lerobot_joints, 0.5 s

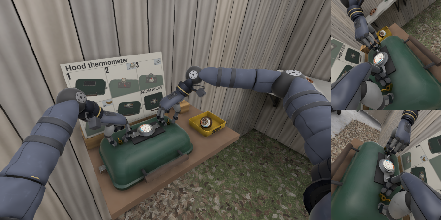R joints 106 56 -107 87 122 -57 -42, 577 -247 81, 0 0 -100, 43 90 0, 24, tips 15 27 124, 24 66 125, 6 67 125, -10 40 66, -21 39 59. L joints 82 11 -64 59 97 -80 -46, 608 -29 82, 0 0 -100, 2 100 0, 25, tips 15 -27 124, 24 -66 125, 6 -66 125, -10 -40 66, -21 -39 60. Torso joints 620. Camera 181 141 486, 62 -58 -53, -67 -74 2
{"right_j1.pos": 105.9, "right_j2.pos": 55.5, "right_j3.pos": -106.5, "right_j4.pos": 87.2, "right_j5.pos": 122.5, "right_j6.pos": -57.3, "right_j7.pos": -41.7, "right_grip.pos": 26, "right_thumb_x.pos": 15.1, "right_thumb_y.pos": 27.1, "right_thumb_z.pos": 124.0, "right_index_x.pos": 23.6, "right_index_y.pos": 66.3, "right_index_z.pos": 125.2, "right_middle_x.pos": 6.0, "right_middle_y.pos": 66.9, "right_middle_z.pos": 125.3, "right_ring_x.pos": -9.7, "right_ring_y.pos": 40.3, "right_ring_z.pos": 66.0, "right_little_x.pos": -21.4, "right_little_y.pos": 39.1, "right_little_z.pos": 59.5, "left_j1.pos": 81.6, "left_j2.pos": 10.7, "left_j3.pos": -64.4, "left_j4.pos": 59.0, "left_j5.pos": 96.7, "left_j6.pos": -80.1, "left_j7.pos": -46.4, "left_grip.pos": 26, "left_thumb_x.pos": 15.1, "left_thumb_y.pos": -26.7, "left_thumb_z.pos": 123.9, "left_index_x.pos": 23.7, "left_index_y.pos": -66.5, "left_index_z.pos": 125.2, "left_middle_x.pos": 6.5, "left_middle_y.pos": -66.5, "left_middle_z.pos": 125.3, "left_ring_x.pos": -9.8, "left_ring_y.pos": -40.2, "left_ring_z.pos": 66.2, "left_little_x.pos": -21.3, "left_little_y.pos": -39.2, "left_little_z.pos": 59.7, "t1.pos": 619.7}

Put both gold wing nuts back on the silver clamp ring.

{"right_j1.pos": 105.7, "right_j2.pos": 55.4, "right_j3.pos": -106.5, "right_j4.pos": 87.1, "right_j5.pos": 122.5, "right_j6.pos": -57.3, "right_j7.pos": -41.7, "right_grip.pos": 16, "right_thumb_x.pos": 15.1, "right_thumb_y.pos": 31.1, "right_thumb_z.pos": 124.0, "right_index_x.pos": 23.6, "right_index_y.pos": 62.0, "right_index_z.pos": 125.0, "right_middle_x.pos": 6.0, "right_middle_y.pos": 61.6, "right_middle_z.pos": 125.2, "right_ring_x.pos": -9.7, "right_ring_y.pos": 40.3, "right_ring_z.pos": 66.1, "right_little_x.pos": -21.2, "right_little_y.pos": 39.4, "right_little_z.pos": 60.0, "left_j1.pos": 81.5, "left_j2.pos": 10.6, "left_j3.pos": -64.5, "left_j4.pos": 59.0, "left_j5.pos": 96.6, "left_j6.pos": -80.0, "left_j7.pos": -46.4, "left_grip.pos": 16, "left_thumb_x.pos": 15.1, "left_thumb_y.pos": -30.7, "left_thumb_z.pos": 123.9, "left_index_x.pos": 23.7, "left_index_y.pos": -61.0, "left_index_z.pos": 125.3, "left_middle_x.pos": 6.5, "left_middle_y.pos": -61.4, "left_middle_z.pos": 125.2, "left_ring_x.pos": -9.8, "left_ring_y.pos": -40.2, "left_ring_z.pos": 66.6, "left_little_x.pos": -21.0, "left_little_y.pos": -38.8, "left_little_z.pos": 59.6, "t1.pos": 619.6}
